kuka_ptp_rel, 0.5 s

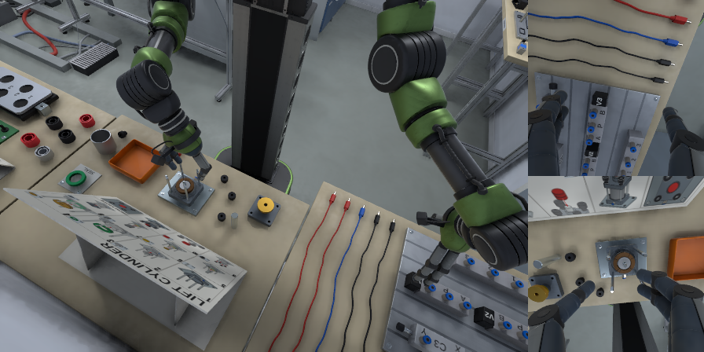R joints -22 4 92 35 -77 116, 468 -2 135, 0 -2 -100, -11 -99 2, 57, tips 0 -38 146, 12 36 146, -12 37 147. L joints 41 32 51 -27 -113 -45, 442 593 140, 0 0 -100, -100 0 0, 126, tips 0 75 145, 12 -74 147, -12 -74 147. Torso joints 845. Base. Camera 807 267 726, -56 -12 -82, -35 93 10

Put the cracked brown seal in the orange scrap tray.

R: PTP_REL {A1 1.08, A2 1.07, A3 -11.88, A4 2.15, A5 8.13, A6 -7.54}
R: GRIP(57.7)
L: PTP_REL {A1 0.00, A2 -0.04, A3 0.08, A4 -0.01, A5 -0.03, A6 -0.02}
